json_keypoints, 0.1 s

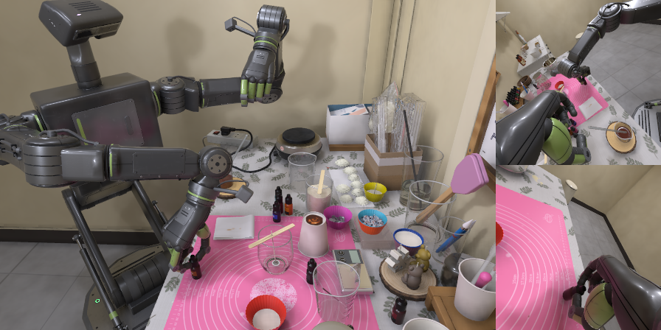R 517 -12 35, 0 0 -100, 15 -99 0, 6, tips 17 32 106, 18 60 108, 7 45 63, -10 43 56, -22 42 51. L 343 292 263, -17 -13 -98, -64 77 1, 20, tips 17 -22 107, 17 -72 108, 7 -44 74, -10 -41 66, -22 -39 59. Camera 1001 -206 550, -70 52 -49, 62 78 -7
{"right": {"points": [517.2, -12.5, 154.6, 515.1, 0.4, 34.7, 519.0, -25.1, 34.6], "thumb": [17.4, 31.8, 106.5], "index": [18.0, 60.1, 107.9], "middle": [6.6, 45.1, 62.8], "ring": [-10.0, 43.4, 55.7], "little": [-21.6, 41.6, 50.7]}, "left": {"points": [363.5, 306.6, 380.3, 330.5, 307.1, 263.2, 356.1, 276.1, 262.7], "thumb": [16.6, -22.5, 106.7], "index": [17.1, -71.7, 107.7], "middle": [6.6, -43.7, 74.2], "ring": [-9.7, -40.6, 66.1], "little": [-21.6, -39.2, 59.1]}}

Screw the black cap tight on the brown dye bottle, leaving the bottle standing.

{"right": {"points": [516.8, -11.2, 150.5, 518.7, -1.3, 30.5, 514.7, -20.9, 30.5], "thumb": [17.4, 40.7, 102.3], "index": [20.1, 47.9, 101.7], "middle": [6.6, 44.6, 62.4], "ring": [-10.2, 43.7, 55.4], "little": [-21.2, 41.6, 50.7]}, "left": {"points": [363.8, 306.6, 380.2, 330.7, 307.1, 263.1, 356.5, 275.9, 262.7], "thumb": [16.6, -22.2, 106.2], "index": [17.0, -71.7, 107.6], "middle": [6.6, -43.8, 74.3], "ring": [-9.7, -40.6, 66.2], "little": [-21.4, -39.3, 59.1]}}
